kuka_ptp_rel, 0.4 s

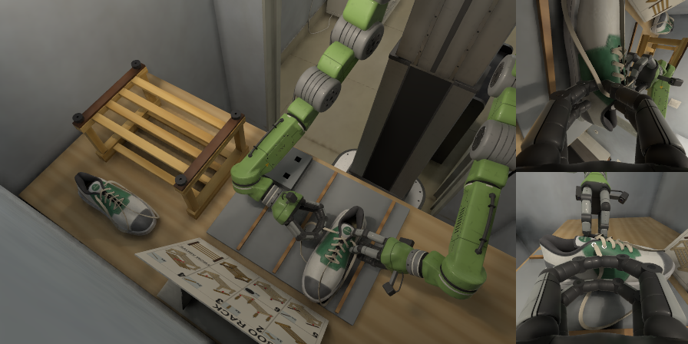R joints 10 6 41 28 113 -118 22, 521 -29 80, -1 97 -25, 100 1 0, 0, tips 18 -6 130, 18 4 130, -18 0 128, -18 -10 128. L joints 9 -13 77 19 90 -114 125, 506 65 90, 1 -80 -59, 14 -59 80, 0, tips 18 6 145, 18 -8 145, -18 -25 146, -18 28 147. Torso joints 750. Base. Camera 878 60 1024, -38 -31 -87, -57 82 -4

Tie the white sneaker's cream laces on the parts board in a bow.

R: PTP_REL {A1 0.14, A2 0.04, A3 -0.08, A4 -0.14, A5 0.46, A6 -0.21, A7 -0.06}
R: GRIP(0.4)
